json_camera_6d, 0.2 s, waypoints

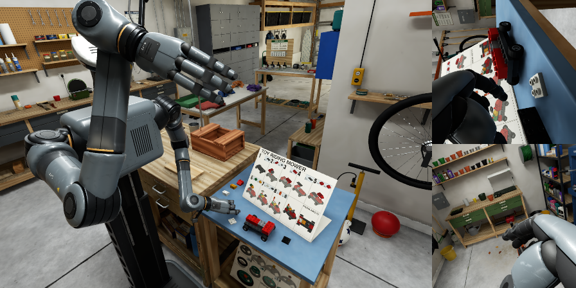R -6 -130 422, 78 30 55, 42 40 -81, 96, tips 17 -13 122, 29 106 123, 6 107 125, -18 107 121. L 69 319 1133, 48 15 86, -86 -8 50, 58, tips 17 4 124, 28 -97 125, 6 -43 75, -13 -40 67. Base. Camera 1687, -7 -89 -46
{"right": {"position": [-0.006, -0.130, 0.422], "rotation": [0.464, -0.866, -0.188, 0.419, 0.401, -0.815], "gripper": 0.096, "thumb": [0.017, -0.013, 0.122], "index": [0.029, 0.106, 0.123], "middle": [0.006, 0.107, 0.125], "ring": [-0.018, 0.107, 0.121]}, "left": {"position": [0.069, 0.319, 1.133], "rotation": [-0.140, 0.986, -0.089, -0.865, -0.078, 0.496], "gripper": 0.058, "thumb": [0.017, 0.004, 0.124], "index": [0.028, -0.097, 0.125], "middle": [0.006, -0.043, 0.075], "ring": [-0.013, -0.040, 0.067]}, "base": [0.000, 0.000, 0.000]}

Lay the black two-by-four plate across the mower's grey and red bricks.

{"right": {"position": [-0.006, -0.129, 0.422], "rotation": [0.462, -0.866, -0.191, 0.419, 0.403, -0.814], "gripper": 0.096, "thumb": [0.017, -0.013, 0.122], "index": [0.029, 0.106, 0.124], "middle": [0.006, 0.107, 0.125], "ring": [-0.018, 0.107, 0.121]}, "left": {"position": [0.070, 0.319, 1.133], "rotation": [-0.143, 0.986, -0.090, -0.867, -0.081, 0.492], "gripper": 0.058, "thumb": [0.017, 0.005, 0.124], "index": [0.028, -0.097, 0.125], "middle": [0.006, -0.043, 0.075], "ring": [-0.013, -0.040, 0.066]}, "base": [0.000, 0.000, 0.000]}
